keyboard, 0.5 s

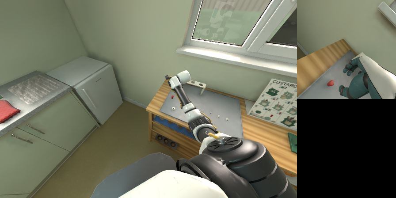R 228 568 620, 0 100 0, 22 0 98, 35, tips 15 22 124, 23 72 125, 6 72 125, -10 40 66, -21 39 59. Base. Head -25 48. Camera 1542, 0 74 67, 100 0 0

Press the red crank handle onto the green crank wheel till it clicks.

> a5 f43 s2 q1 x7 thumb -1 -5 1 index 0 1 0 ring 0 -1 1 little 0 0 2
